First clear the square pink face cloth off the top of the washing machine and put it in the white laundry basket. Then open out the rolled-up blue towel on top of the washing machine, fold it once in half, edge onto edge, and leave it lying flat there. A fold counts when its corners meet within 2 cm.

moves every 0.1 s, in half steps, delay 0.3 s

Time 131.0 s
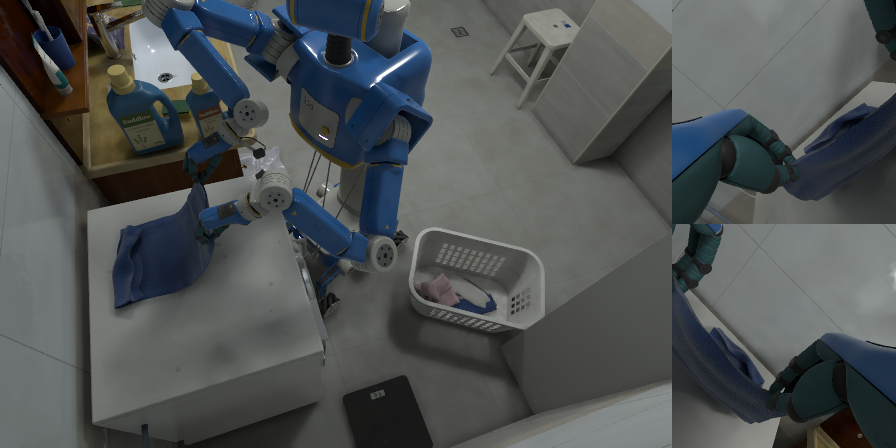C559 R423716415468594485415465460000t517540624i521554625m505551623e410643491 L436717372467594490589535528000t516454623i522444624m505447624e534733371

R439406486489500522500 L441406485492500523500
R442408487490500521500 L442408487493500522500
R442408487490500521500 L441406485493500522500
R442408487489500520500 L442408487492500523500
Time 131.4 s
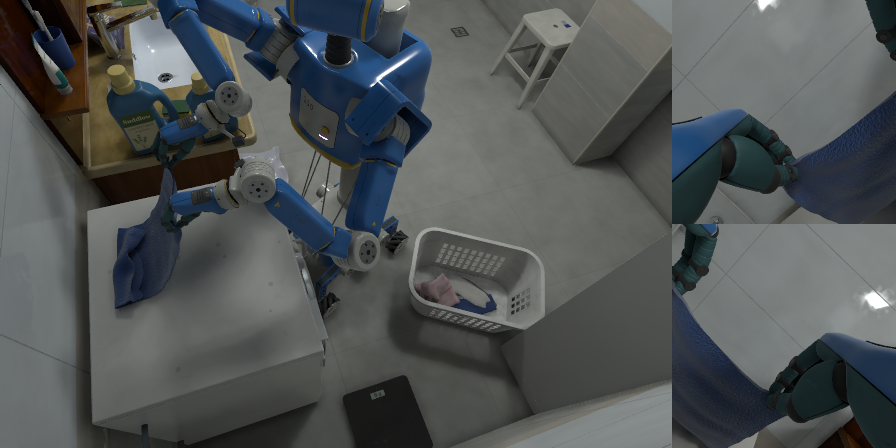C559 R407694411452585478423447464000t517540624i521554625m505551623e410638500 L421694368450585485581553525000t516454623i522445624m505448624e522726370

R441406485488500521500 L442408487492498523500
R442406487490500521500e506490515 L442408487493500522500
R442408487490500521500e507490510 L443404484493500522500
R444408485489500520500m500493497 L445406484493500522500
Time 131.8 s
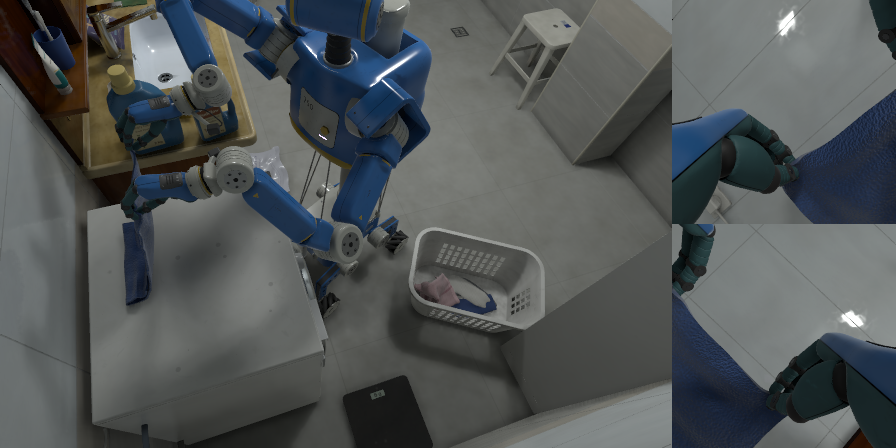C559 R394675408441575472432434468000t517540624i521553625m505551623e410636506 L408675364437575481572566522000t516454623i522445624m505448624e511716371

R443406484489500520500 L444406485493500522500
R441406485492498520500 L443406484493498522500
R444408485492498520500 L443406484493498522500
R450418488490500517500 L450418488494500519500
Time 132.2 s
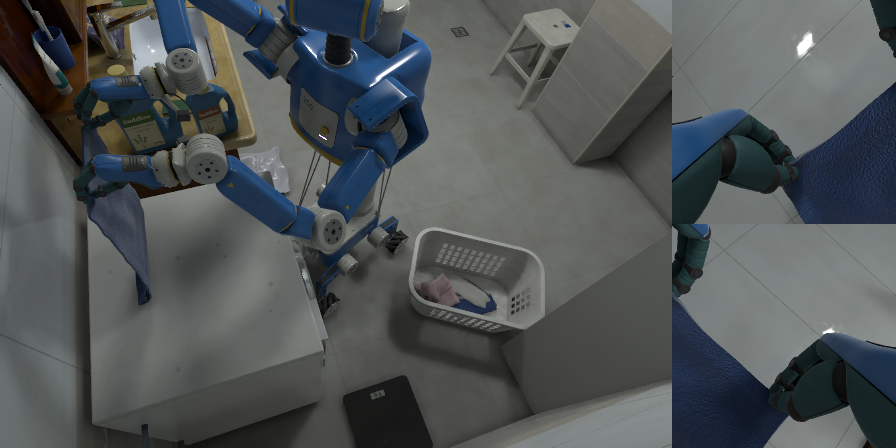C559 R381655404430564467442423473000t516543623i521551624m505550623e411634509 L395655360427564478562576519000t516454623i522445624m505448624e500705374

R462432490491500516500 L462432490494500516500
R482462495i498482491 L482462495
R503496501 L503494501
R527532508502500496500 L527532508501500497500
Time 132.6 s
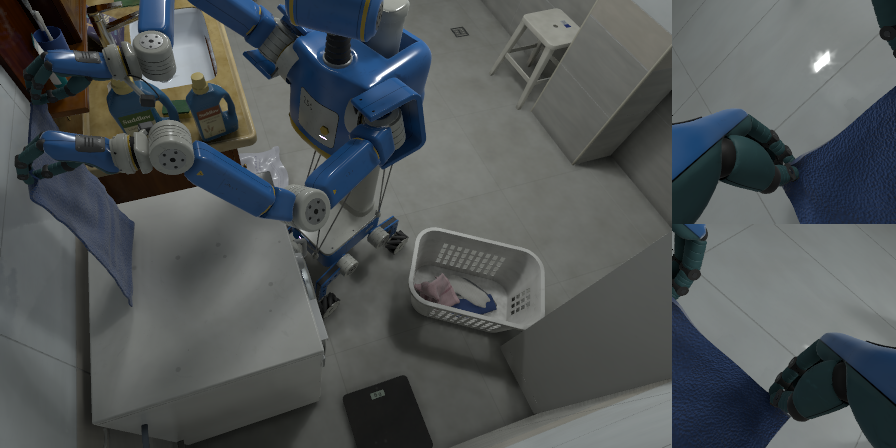C559 R369636400423552464453415478000t515545623i521551625m505547623e412634508 L382637356419553475550585516000t516454623i522445624m505448624e491691380

R546560514505500489500i497482491m500496498 L548560513503500491500
R560578517505500487500 L560578517505500487500
R564584519506500484500e499500503 L565584520506500484500
R565584520507500483500 L566586522505500482500
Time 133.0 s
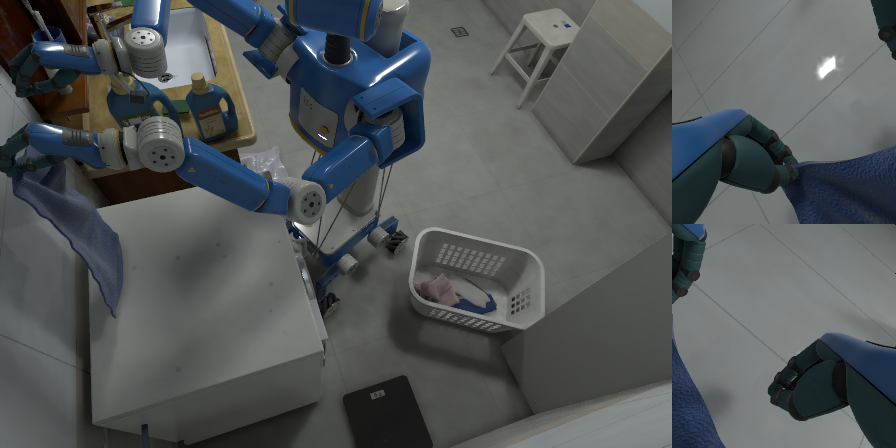C559 R367635400421550463455413479000t515546622i523551625m505547622e411634508 L381635356417550474548587515000t516454623i522445624m505448624e490691381

R568584524509500482500i498481491 L568584524506500481500
R569582523511500480500 L569582523507500478500
R572582523511500480500t503518492i498485493m501499499 L572580523507502478500
R574578522511502480500t502509496i500490496m500501501 L572578523507502478500
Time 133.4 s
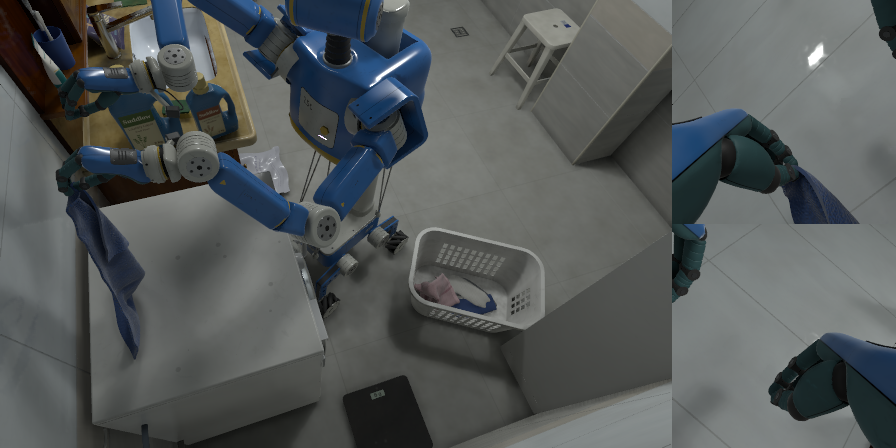C559 R380653404428559465446419475000t515546622i521552625m504546622e411634509 L394653360423559476557581518000t516454623i522445624m505448624e499706375

R574576522510502479500t501501498i502495498m500504502 L573578525507500478500
R574576522510500479500t500497500i504499500m499505503 L573576525508500477500
R573576525510500479500e506502474 L573576525507500475500
R573576525511500478500e509502467 L573576525507500475500
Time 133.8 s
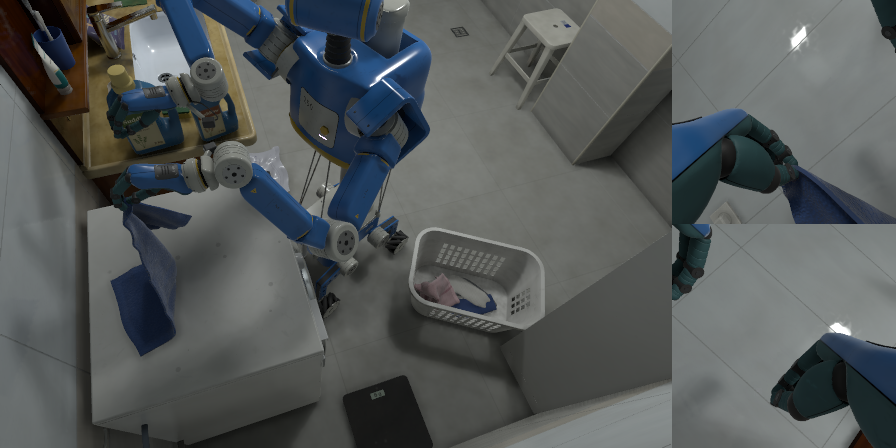C559 R395671409436571470436430469000t515545623i517553625m504547622e411635507 L409671365433571479568570521000t516454623i522445624m505448624e511717371

R573574525511500478500t500505498i500496499m500499499 L573576525507500478500
R572578523510500479500t502516493i499489495m501495497 L572576523507502478500
R572578523510500479500t504526487i498482491m501491495 L572578523507502475500
R572578523510500479500t503518491i498488494m501494497 L572578523507500475500
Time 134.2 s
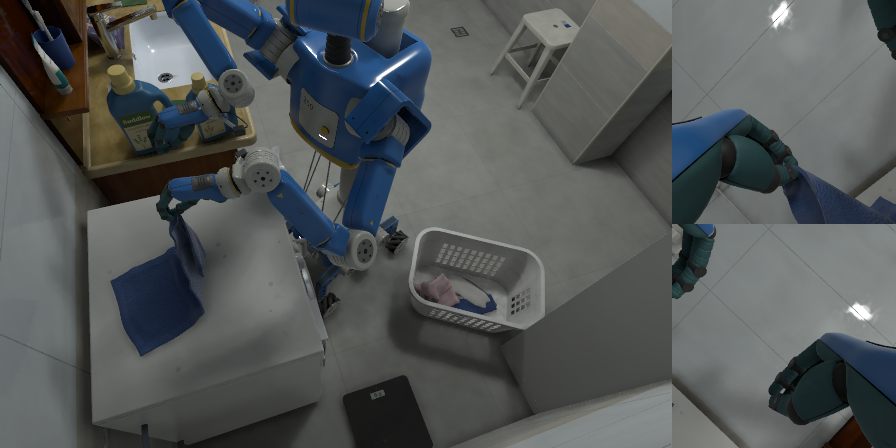C559 R411688413448582475426443465000t515541623i522553625m504552625e412635501 L425688370445582483578557525000t516454623i522445624m505448624e523725370

R572578523511500478500t502508496i499494497m500498499 L571576526508500477500
R570580524511500478500t501499500i501499500m500500501 L571578526507500475500
R570580524511500478500t501495501i501502501m499502501 L569580525507500475500
R568580524511500478500e510532447 L566580522507500475500
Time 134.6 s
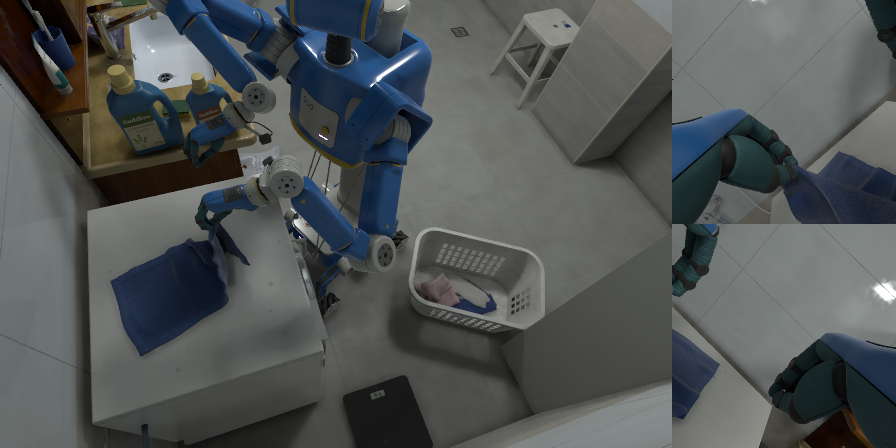C559 R427705418461590481418457461000t513546621i521551625m504550624e413638492 L441705374459590487586543527000t516454623i522444624m504448624e536732371

R568582524512500475500m500501500e511536449 L566582522509500474500
R566582522510500476500t501503499i500497499m501499499 L565580523509500474500
R561580521510500479500t502515494i499489495m501495497 L562578523507500475500
R553574520509500482500t500495502i500500501m500499501 L553574520505500479500
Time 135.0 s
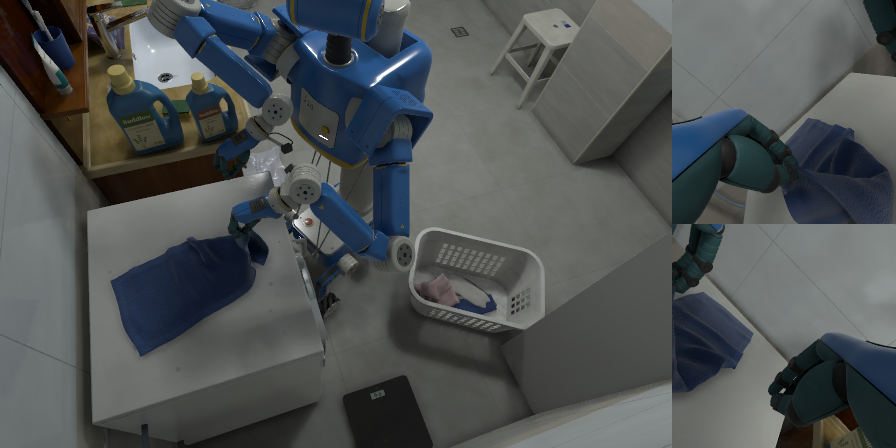C559 R442723423476597489413474458000t514542622i522553626m503552625e415645481 L456723379475596492592526529000t517454623i522444624m504448624e550739374

R546570517507500483500t500494502m500500501 L544570518505500482500
R538564513507500485500t500494502m500500501 L537564515504500485500
R530556511505500489500t500498501i500499500 L531556513504502488500
R516534509503500493500 L517534507
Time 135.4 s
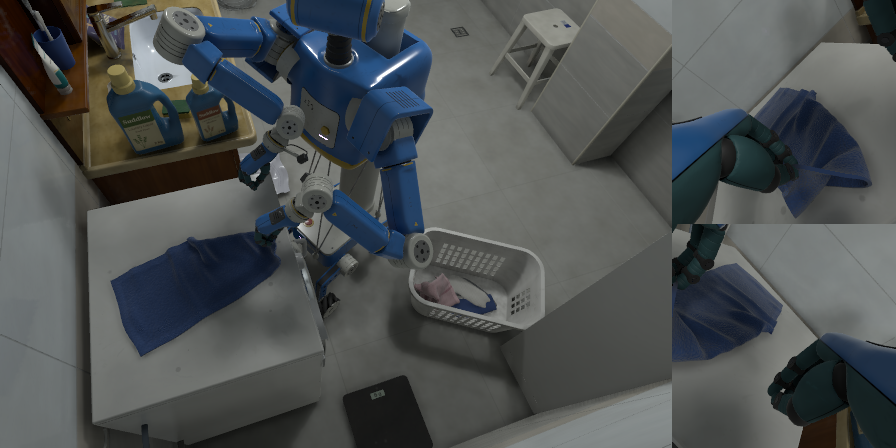C559 R454739427490599496410489457000t514545621i522551625m504551624e417654470 L468739383490599497595511530000t517453623i522444624m504448624e562743379

R506512505t500501501i499499500 L505510504501500497500
Rt501505498i499494497m500497498
Rt502516493i498486494m501493496
Rt504526487i498481490m501490495
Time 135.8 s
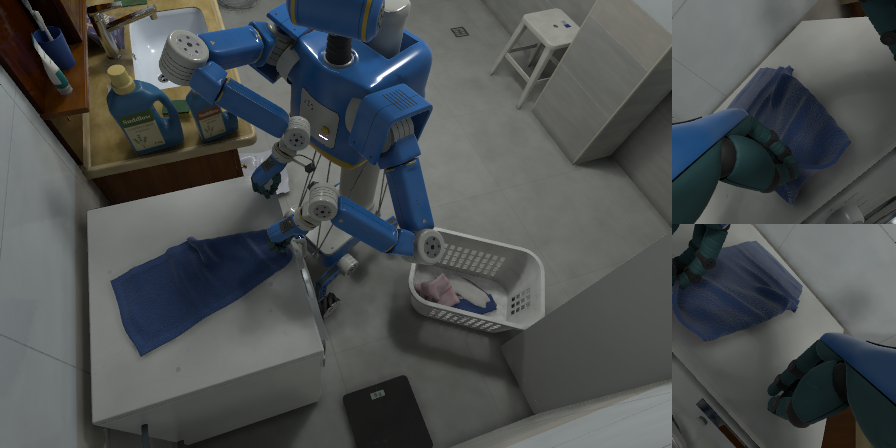C559 R462752429499600500410500457000t514538623i522552626m504551626e418663464 L476753386500600500596500529000t517453623i522444624m504448624e571746384

Rt503520491i498488494m501494497
Rt503511496i499495497m500498499
Rt502502499i501499499m499500500
Rt501497501i501502501m499502501 L499494503
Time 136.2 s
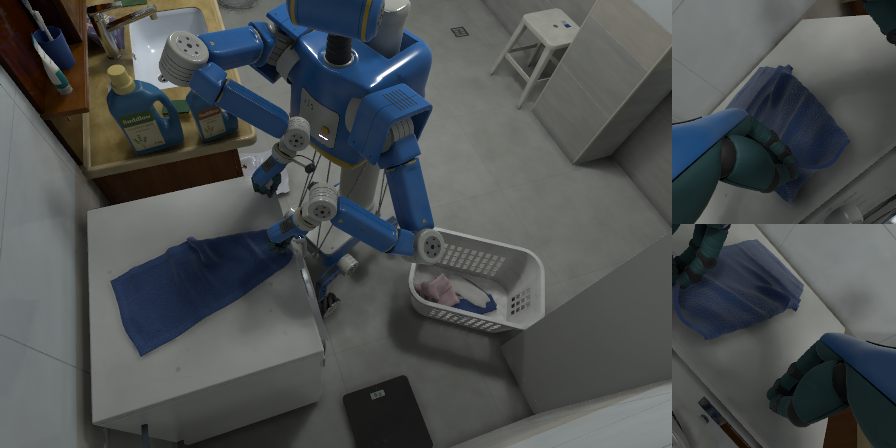C559 R462753429500600500410500457000t513541622i521546624m504547624e418663464 L476753386500600500595500530000t517453623i522444624m504448624e570746384

R492490506t500496501i501503501m500503501 L493466507498500504500
R483482507498500501500t500495501i500506501m500506501 L483428514496500508500
R478478510t500491501i500508500m500512501 L476406519497500509500
R475478510498500501500t501497501m500506500 L473400521497500509500
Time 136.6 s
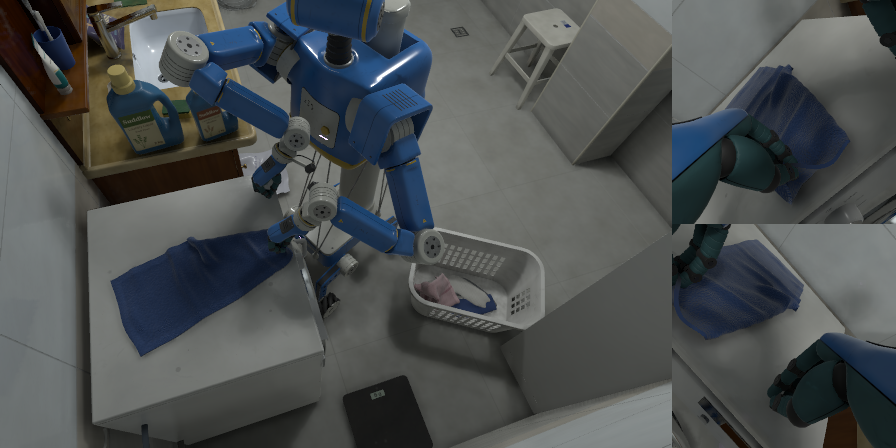C559 R463753429500600501410500457000t514541622i522549625m504548624e418663464 L476752386500600500595500530000t517453623i522444624m504448624e570746384

R475478510t501492500i500513500m500510500 L472404522496500512500
R477480509499500503500t501498501i500507500m500504500 L471404525495500513500e446440457
R478480508498500504500t500494500i499508500m500507500 L471406528495500513500e450428457
R480482506t500497500i499503499m500503500 L467406530496500515500e459414458
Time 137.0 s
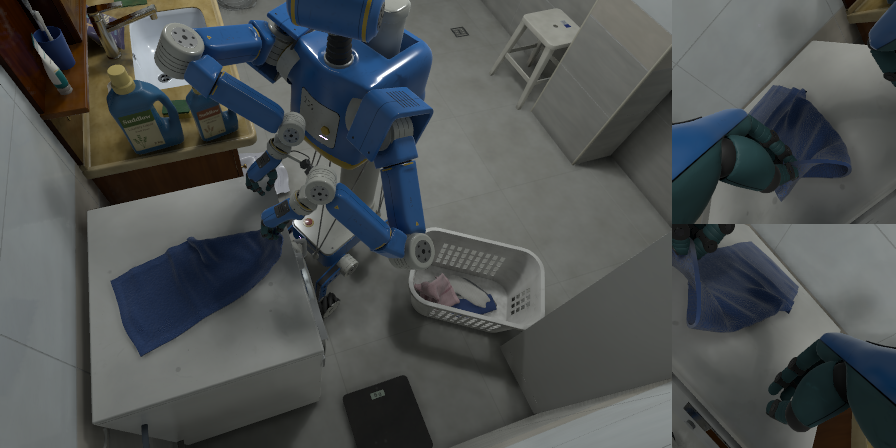C559 R459749430499600500410499457007t514534624i522554626m504557625e415660468 L472738388494600498595506530000t517453623i522444624m504448624e560740376

R478484508t500496500i499504499m500505500 L467410533496500515500e453422467
R478484508499500503500m500503500 L465410534496500515500e438434477
R478484508498500504500t501497500i500503500m500503500 L463412535496500515500e441434482
R477484506 L465412534497502517500e458424485
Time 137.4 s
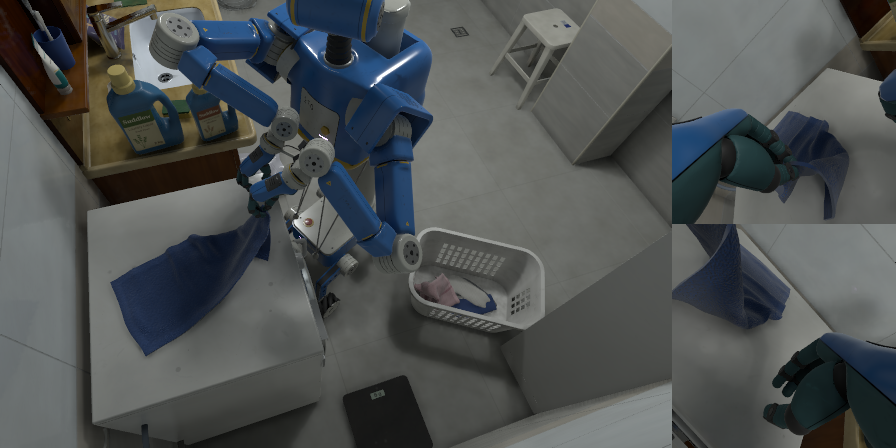C559 R454746432497600499410497457020t515529624i521565626m504564625e412657473 L466718393485599495594516529000t517453623i522444624m504448624e549725367

R486488505t500498500 L478440525496500512500e477442492
R495494503 L492472513
hold
hold
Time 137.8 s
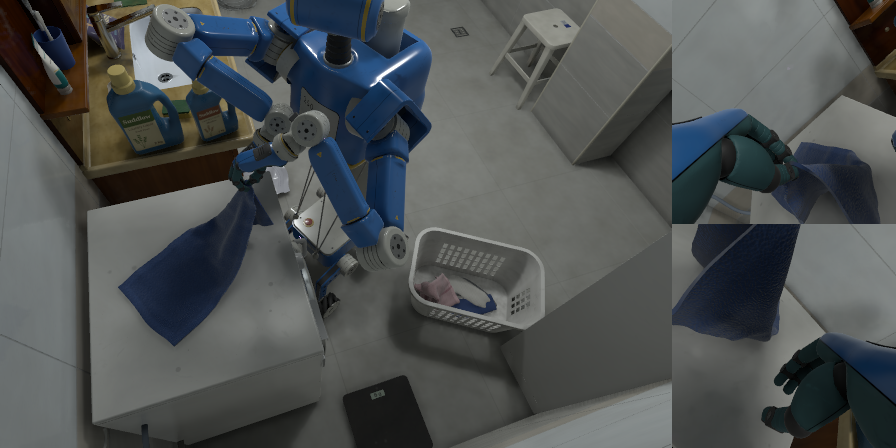C559 R449742432496600498410495457028t515525624i521569625m504569625e409655478 L457698400473596491592528529000t517453623i522444624m504448624e537709363

hold
hold
hold
L501498502
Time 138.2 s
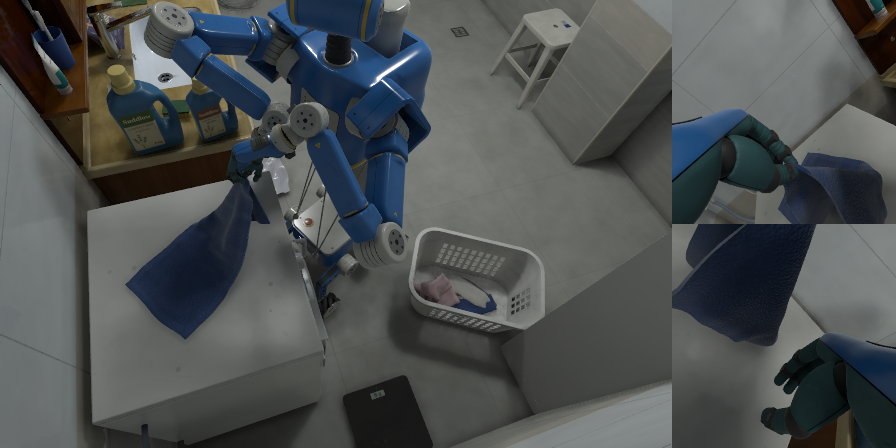C559 R448742433496600498410495457029t515524624i521569625m504569625e409655479 L455694401471595490591531529000t517453623i522444624m504448624e536706362

hold
hold
hold
hold
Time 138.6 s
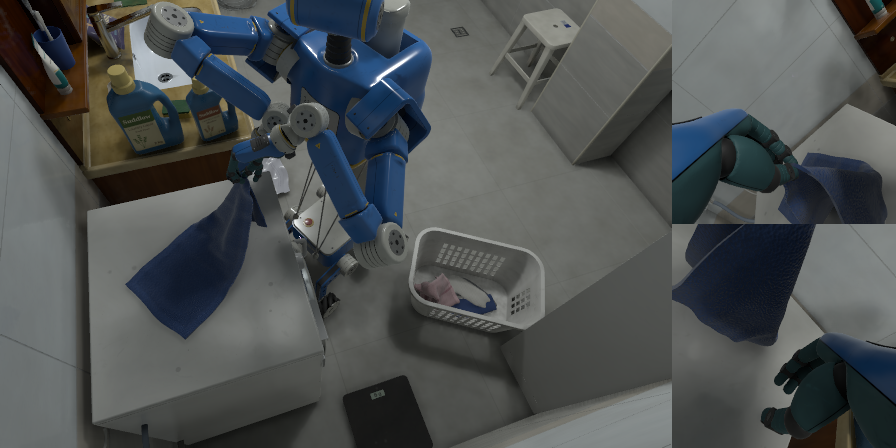C559 R448742433496600498410495457029t515524624i521569625m504569625e409655479 L455695401470595491591531529000t517453623i522444624m504448624e536706362

hold
hold
hold
hold
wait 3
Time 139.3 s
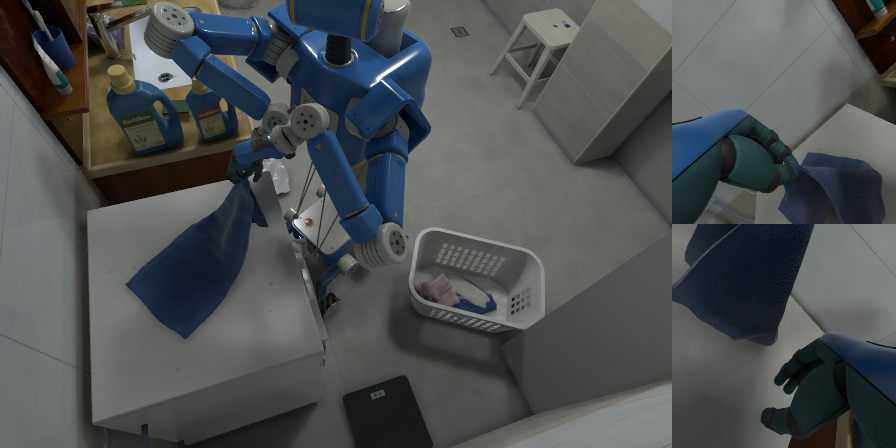C559 R448742433496600498410495457029t515524624i521569625m504569625e409655479 L455695401470595491591531529000t517453623i522444624m504448624e536706362

hold
hold
hold
hold
hold
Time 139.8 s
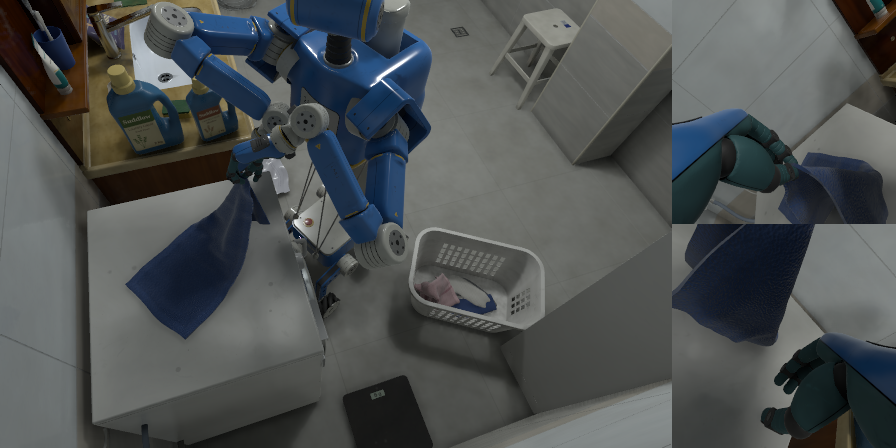C559 R448742433496600498410495457029t515524624i521569625m504569625e409655479 L455695401470595491591531529000t517453623i522444624m504448624e536706362

hold
hold
hold
hold
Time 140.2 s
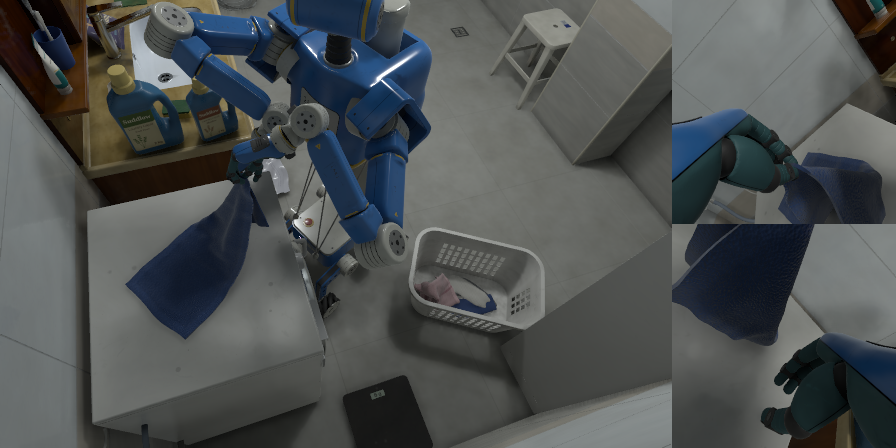C559 R448742433496600498410495457029t515524624i521569625m504569625e409655479 L455695401470595491591531529000t517453623i522444624m504448624e536706362

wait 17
L495524482500508500500
L489550459501514497500
R503496498498502501500 L488562445501514497500
R504492492499504503500 L489558442501514497500
R505486487499506503500 L491554441501516497500
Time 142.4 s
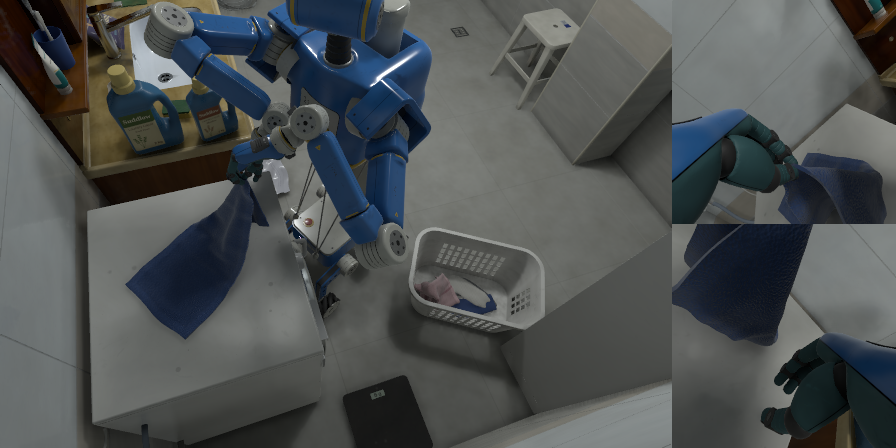C559 R448742433496600498410495457029t515524624i521569625m504569625e409655479 L455697399470595491591531527000t516453623i522444624m504448624e538709363

R507482483499508503500 L491548438501514497500
R510482476498510504500 L493548437501514497500
R511482470498510504500 L494548436501514497500
R512486465498512504500 L496548435499512496500
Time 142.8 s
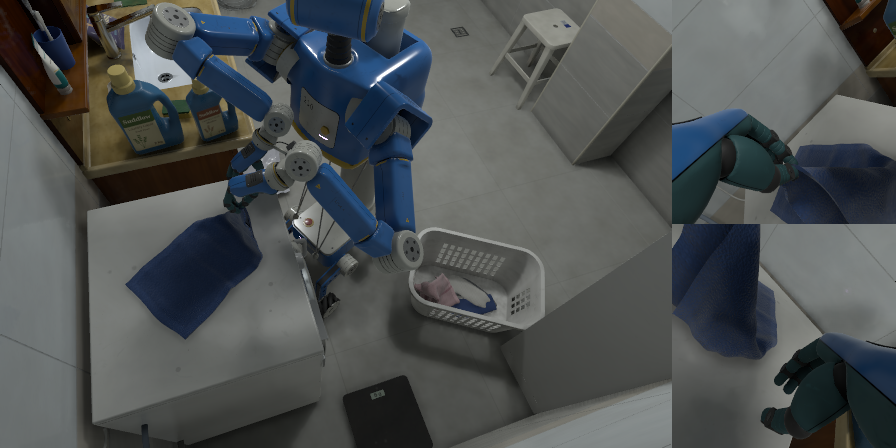C559 R448741431494600498409494459029t515524624i521569625m504569625e410654477 L453710387472596495595528516000t516453623i522444624m504448624e549720365

R513488462498514504500 L499548435498510497500
R515494458498516504500 L501548438498512497500
R517496454498518504500 L503550437501512497500
R519498450499518506500 L504550439501510497500
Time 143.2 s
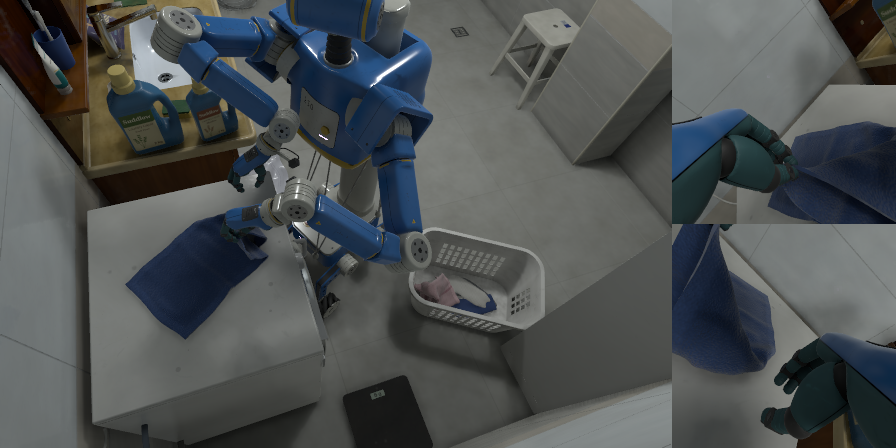C559 R451738424491600497406491467029t515524624i521569625m504569625e415654472 L451720373475597498596525507000t516453623i522444624m504448624e555726368

R518500449497518507500 L507552439498508497500
R518504449499518506500e554510458 L508550445498508497500
R517506447498518504500e566498462 L509550450499508498500
R518506446498520504500e566508462 L510550452499508498500
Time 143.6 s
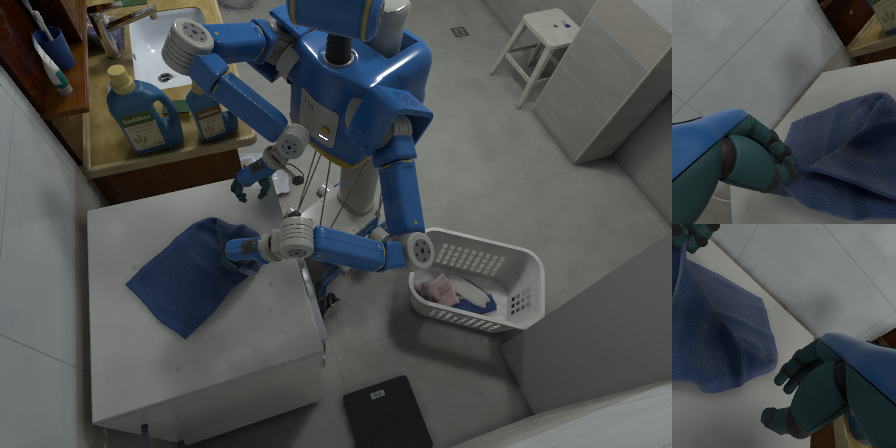C559 R454737414488599498403488479029t515524624i521569625m504569625e424656463 L452732359477597501597523500000t516453623i522444624m504448624e558729370

R516506450498518504500e555522464 L513548455499506498500
R511504470499510503500 L508528473
R503500491498504501500 L502508492499500498500
L499496506499500498500
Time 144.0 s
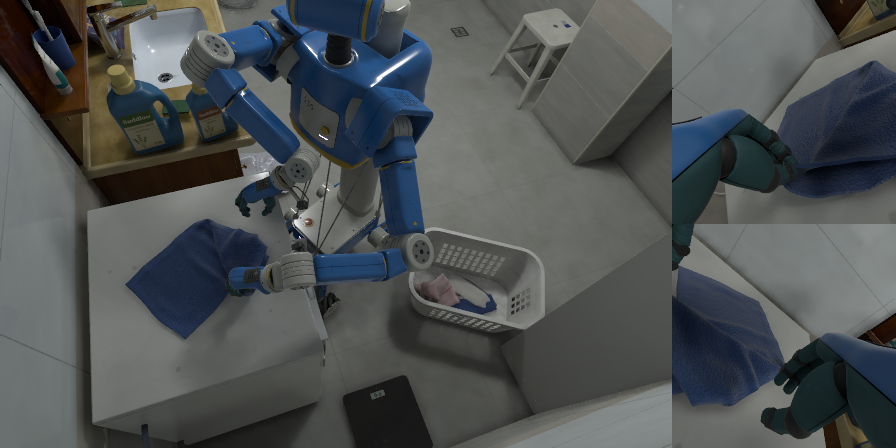C559 R458739402484599499402484493029t515524624i521569625m504569625e436657455 L454743347478598501597522493000t516453623i522444624m504448624e558732371

hold
hold
hold
L500496500
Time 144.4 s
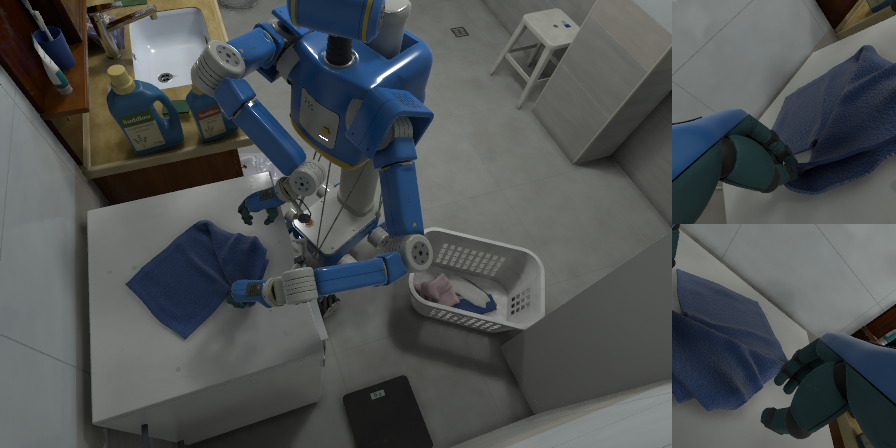C559 R459740398483598500402483498029t515524624i521569625m504569625e440659452 L455747343479598501598521492000t516453623i522444624m504448624e557733372

L500496500
hold
hold
hold
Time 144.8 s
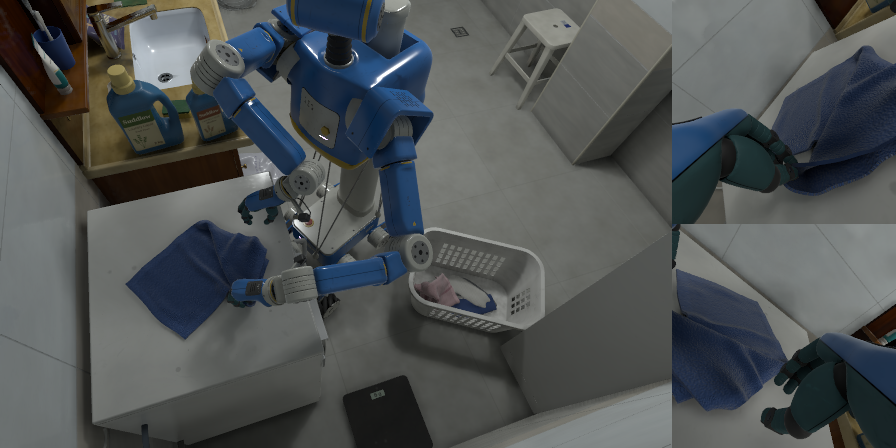C559 R459740398483599500402483498029t515524624i521569625m504569625e440659452 L455747343479598501598521492000t516453623i522444624m504448624e557733372

R501498502e487524495
Re473546492
Re468556493
Re471556493
R505512487494502502500 L501496502500506500500
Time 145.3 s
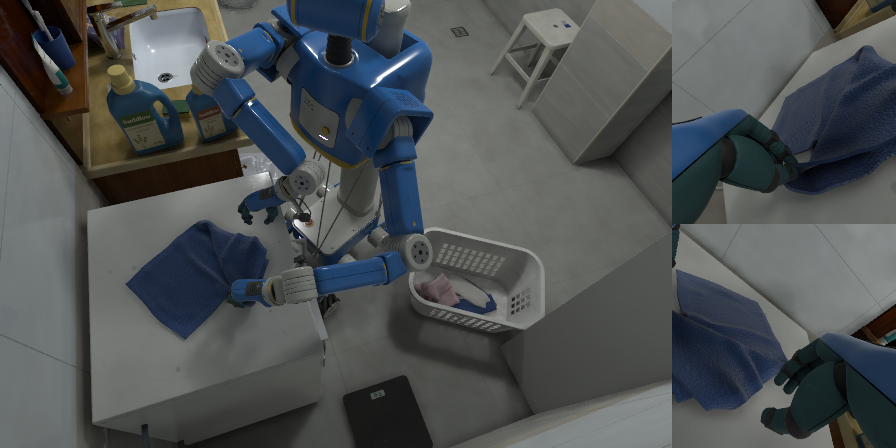C559 R459740398483599500402483498029t515524624i521569625m504569625e439661452 L455747343479598501598521492000t516453623i522444624m504448624e557733372

R514532461486506507500 L501496502500512500500
R520546445482508510500 L501496502500516500500
R521548442481506508500 L501496502500516500500
R516546453483504507500e538560478 L501496502500512500500
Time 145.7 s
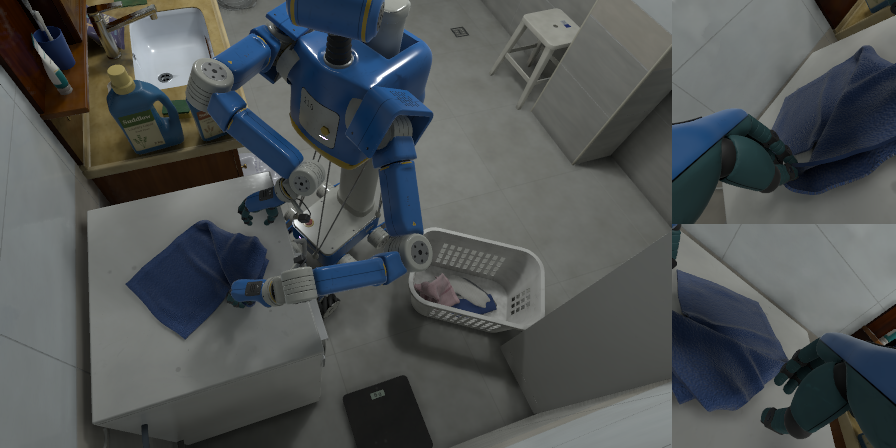C559 R459741397483598498402483499029t515524624i521569625m504569625e434671450 L455747343480598502597521491000t516453623i522444624m504448624e557732372

R508544470486504505500e521566485 L499496503500508500500
R501538487e512550492 L499496503500506500500
R496528501e501532497
R492518506e492514503
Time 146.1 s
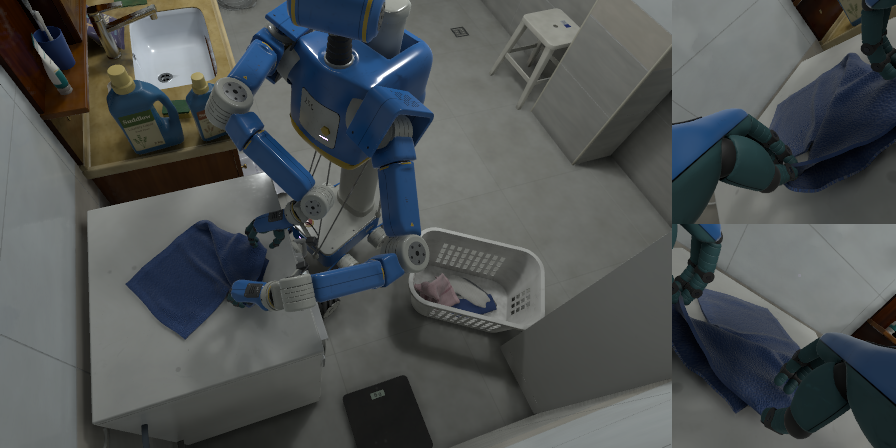C559 R463750385477597489403477505029t515524624i521569625m504569625e445681444 L455747343480598504596521481000t516453623i522444624m504448624e555732371

R487506509498500497500e485506503 L499496503
R484502511499500496500e482500505
R480502509499500496500e482498505
R485502506501500497500
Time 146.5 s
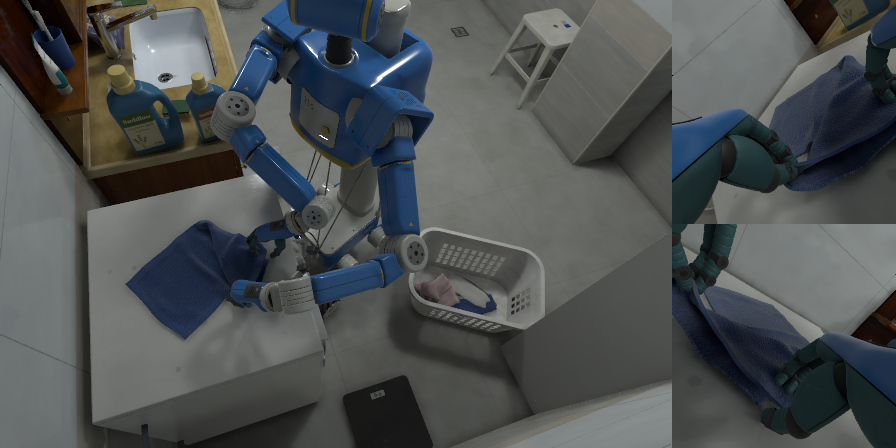C559 R462758382475596485403476508029t515525624i521569625m504569625e445688443 L455747343480598505595521478000t516453623i522444625m504448624e554732371

Rt499500501
R498502504
Rt499502500i500498500m500497500
Rt499505500i500496500m500495500
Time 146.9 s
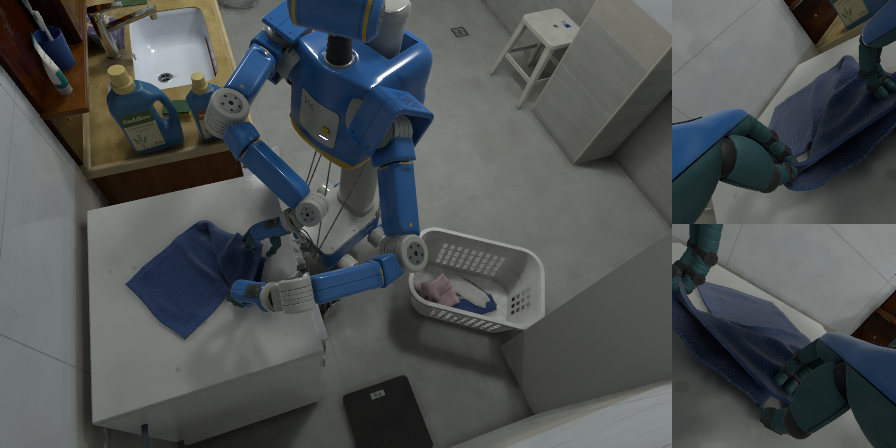C559 R460758383478596484402479508029t515524624i521569625m504569625e441688445 L455747343480598505595521478000t516453623i522444625m504448624e554732371

Rt499505500i500496500m500495500
Rt500505500i500496500m500495500
Rt500505500i500495500m500495500
Rt500504500m500495500
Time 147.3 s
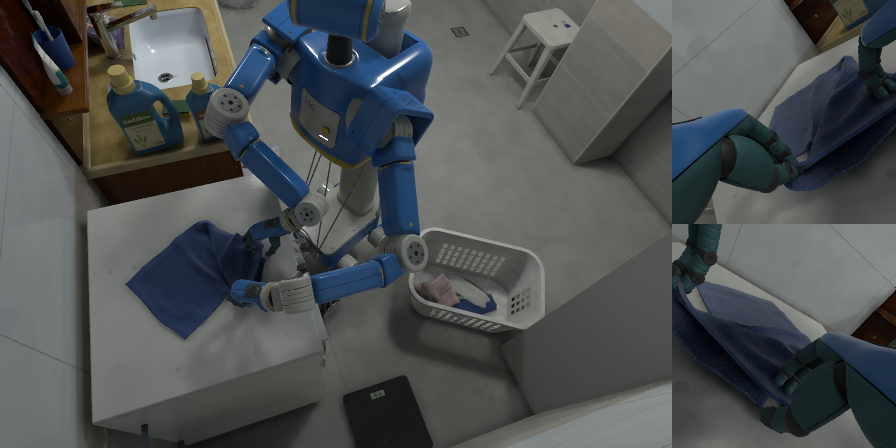C559 R460758384478596484402480508026t516526624i521567625m504566625e441688445 L455747343480598505595521478000t516453623i522444625m504448624e554732371

Rt499505500i500495500m500495500
Rt499505500i500495500m500494500
Rt499505500i500495500m500494500
Rt500505500i500494500m500494500
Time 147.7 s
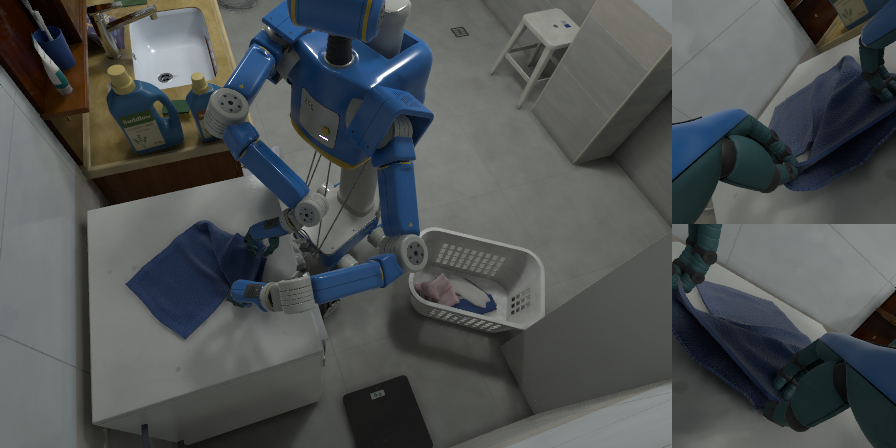C559 R459758384478596484403479508014t516532624i521562625m504560626e441688445 L455747343480598505595521478000t516453623i522444625m504448624e554732371

Rt500505500i500494500m500494500
Rt500505500i500494500m500494500
Rt500507500i500493499m500496499
Rt500508499i500492498m500499499
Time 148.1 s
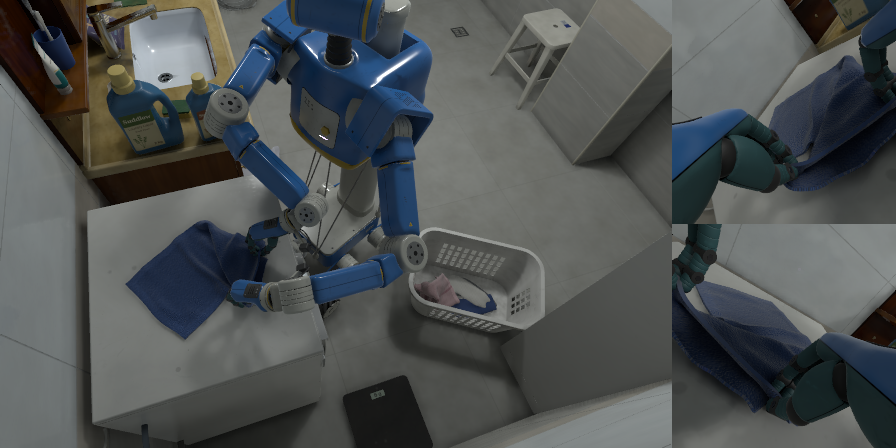C559 R459758384478596484403479508004t515537625i521557626m504555626e441688445 L455747343480598505595521478000t516453623i522444625m504448624e554732371

Rt501512496i499491497m501494497
Rt502523490i498484493m501489495
Rt504534483i497477489m501486493
R501486502501500497500t504535482i497476488m501487493
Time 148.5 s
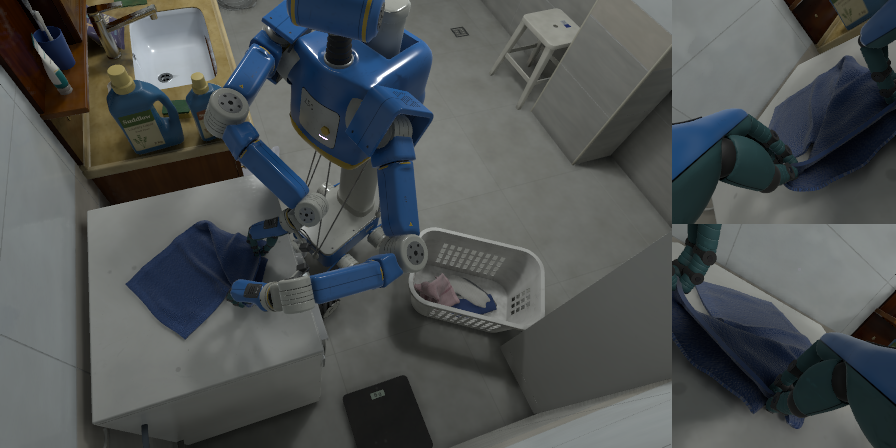C559 R459758384478596484403479508000t515539626i522553626m504552626e441688445 L455747343480598505595521478000t516453623i522444625m504448624e554732371

R506464501499500496500t504534483
R507448500499500496500i497478489e505452504
R508444502499500496500e512440504
R506458501e509460503
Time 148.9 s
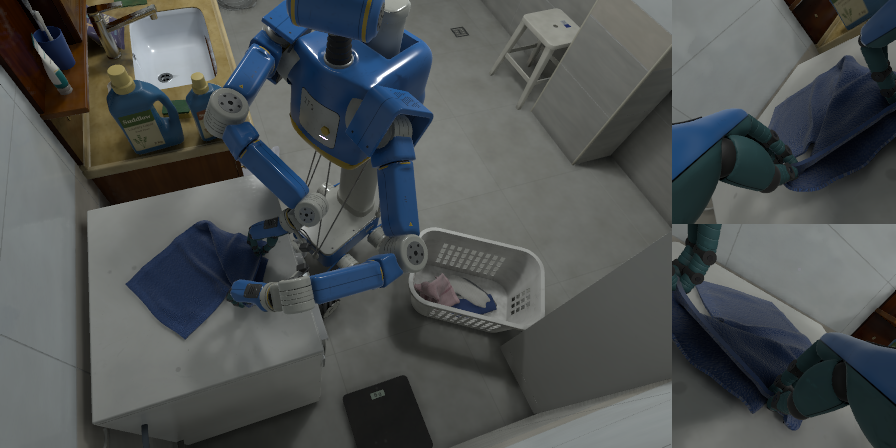C559 R459757384478596484402480508000t515540625i522551626m506550626e441687445 L455747343480598505595521478000t516453623i522444625m504448624e554732371

Re506484501
hold
R499498503
hold
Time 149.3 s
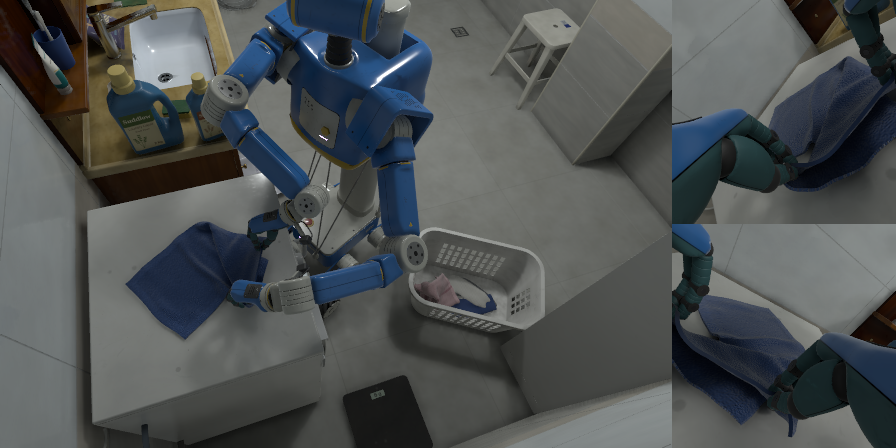C559 R461748383481597484402482508000t515540625i522551626m504549625e442678446 L455747343480598505595521478000t516453623i522444625m504448624e554732371

hold
hold
L501496504
hold
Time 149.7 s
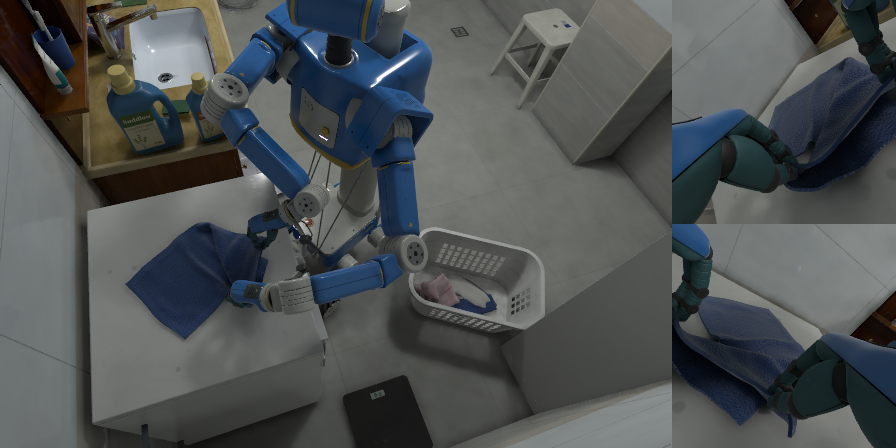C559 R461747383481597484402482508000t515540625i522551626m504549625e442677446 L455747343480598505595521478000t516453623i522444625m504448624e554732371

R501496504
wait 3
R469468514508486502500e483454517 L486466515499486503500
R439438525516474506500e459422536 L471436525499474503500
R425420532518470509500 L463420531499470506500
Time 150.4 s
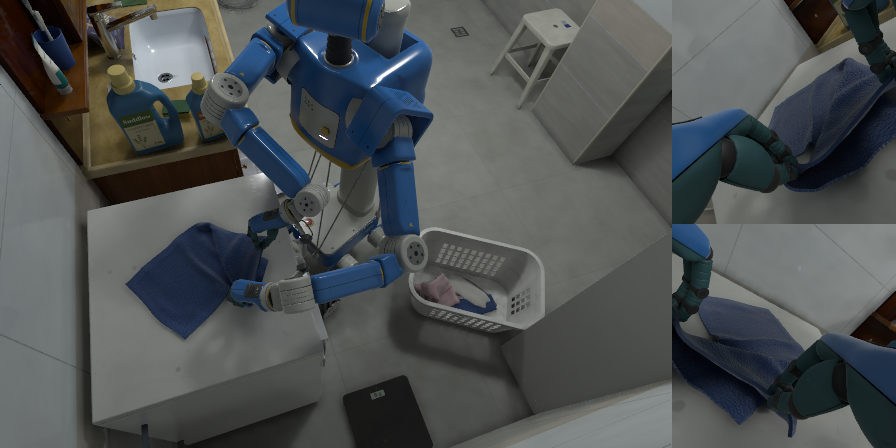C559 R461747383481597484402482508000t515540625i522551626m504549625e442677446 L455747343480598505595521478000t516453623i522444625m504448624e554732371

R427422536517472510500 L461422532500472507500
R428420530512478514500 L459422528500476510500
R431418526507482517500 L457420525499480513500
R434418524502486520500 L454418525500484517500
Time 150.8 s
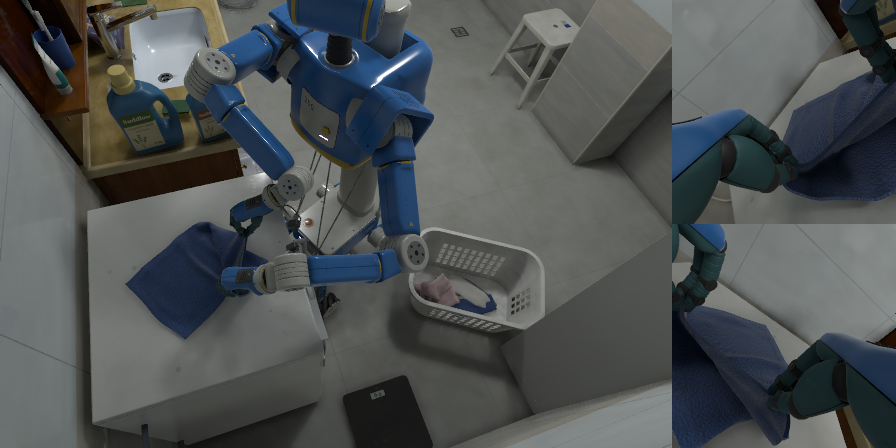C559 R449735388479597491403478489000t515541625i522551626m504549625e434665452 L449735347477597501597523495000t516453623i522444625m504448624e553729369

R435418523498488521500 L452416526499486520500
R434416524495490521500 L448414526498488521500
R434414524495490521500 L447416525496488522500
R434416524495490521500 L446416528496488522500
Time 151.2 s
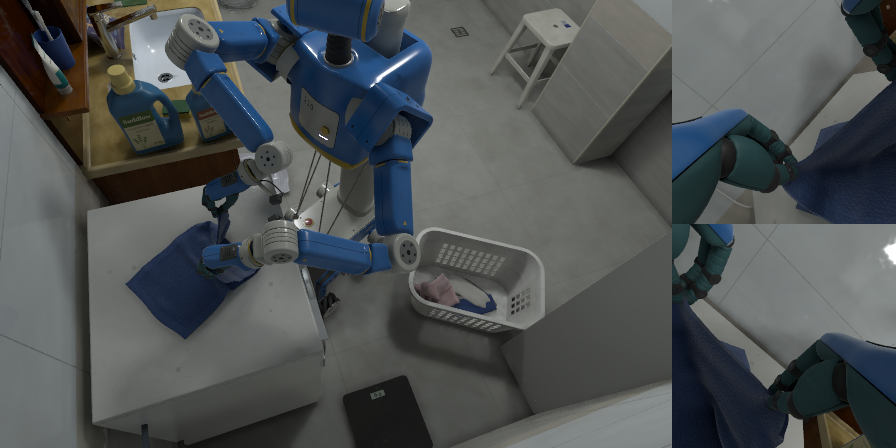C559 R436721392469595492408468477000t515541625i522551626m504549625e426652464 L441721351469595497595531507000t516453623i522444625m504448624e548725367

R434416524492490520500 L448414526496488522500
R434416524492490520500 L448416526496490522500
R433414522492490520500 L447416525496490522500
R433416520492492520500 L444416522495490521500
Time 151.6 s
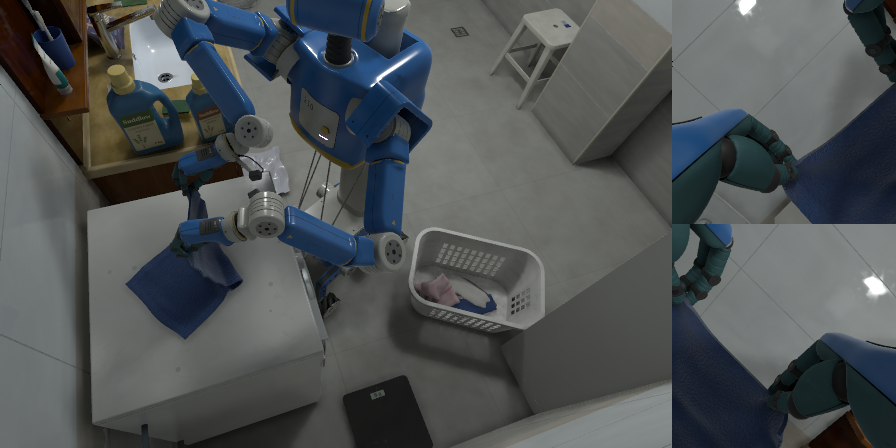C559 R420701397455588485417453471000t516541625i522551626m504549625e420642477 L427701357453588491587547515000t516453623i522444624m504448624e538721366

R435416516492492520500 L445414519495490521500
R436416513492494520500 L444416514495492521500
R436412510489496520500 L444414510493494522500
R436412506489496520500 L443414505492496520500
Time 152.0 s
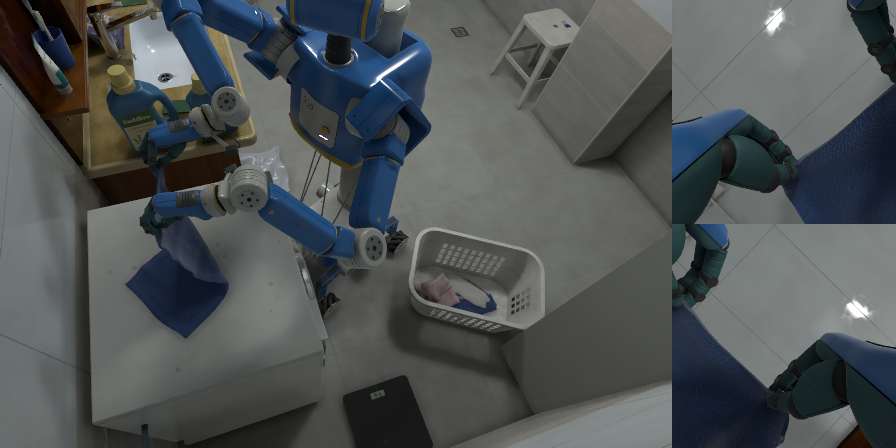C559 R407686400446581478425441469000t516541625i522551626m504549625e416636491 L417686360443581486578559519000t517453623i522444624m504448624e525716366

R438414502491496518500i497477489 L442412501492496520500
R437412497491498518500 L440412498494498519500
R439412493491498518500 L441412495494498519500
R438412492491500518500 L440412491495498521500
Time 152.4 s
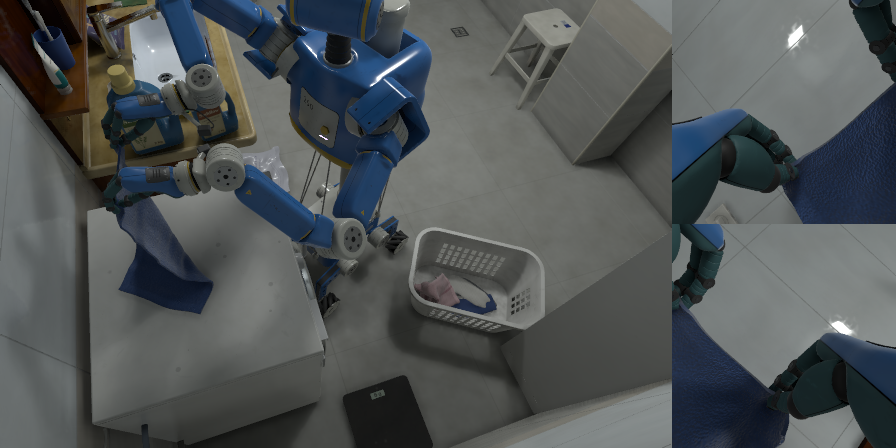C559 R391666401435570470437428471000t516541625i522551626m504549625e413634501 L403666362431570479567572520000t517453623i522444624m504448624e513709368

R440412491491500518500 L440412491493500522500
R442414489491500518500e506498498 L442412489492500520500
R445420492493500517500 L447418490494500519500
R461438496493500515500 L461438496496500515500
